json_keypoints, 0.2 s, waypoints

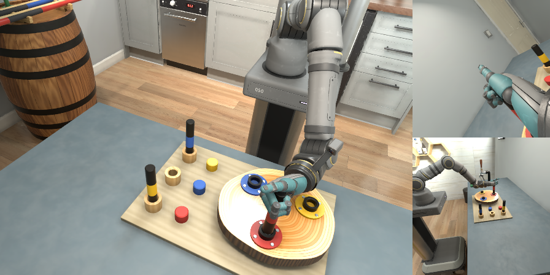R 700 152 183, 91 41 0, 41 -91 0, 0, tips 56 80 67, 18 33 53, 4 32 52. Base. Camera 1002 128 577, -71 -30 -64, -43 90 6
{"arm": {"points": [591.2, 102.2, 182.5, 696.3, 161.0, 183.1, 704.6, 142.7, 183.1], "thumb": [56.2, 79.5, 67.0], "index": [18.3, 32.7, 52.8], "middle": [4.2, 31.9, 52.0]}, "base": [0.0, 0.0, 0.000]}

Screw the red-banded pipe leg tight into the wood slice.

{"arm": {"points": [587.3, 114.6, 180.5, 700.4, 156.1, 181.1, 705.7, 136.8, 181.1], "thumb": [54.0, 80.7, 67.0], "index": [18.8, 36.9, 48.1], "middle": [3.8, 36.9, 45.2]}, "base": [0.0, 0.1, 0.000]}
